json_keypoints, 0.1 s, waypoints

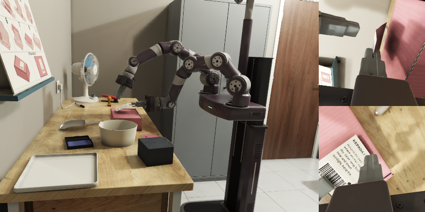R 661 -88 1024, 37 19 -91, 89 -35 29, 0. L 572 -80 983, 100 6 -6, -6 1 -100, 0. Base. Camera 732 1364 1281, -21 -96 -20, -98 20 6
{"right": {"points": [616.3, -110.7, 1132.6, 651.7, -84.1, 1020.6, 669.5, -91.1, 1026.4]}, "left": {"points": [452.1, -87.7, 990.3, 571.0, -80.3, 972.9, 572.3, -80.4, 993.1]}, "base": [0.0, 0.0, 0.000]}

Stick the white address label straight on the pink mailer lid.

{"right": {"points": [616.9, -109.9, 1132.5, 652.8, -83.6, 1020.6, 670.8, -90.8, 1026.5]}, "left": {"points": [452.8, -86.7, 990.0, 571.8, -80.3, 972.7, 573.1, -80.5, 992.7]}, "base": [0.4, -0.4, 0.000]}
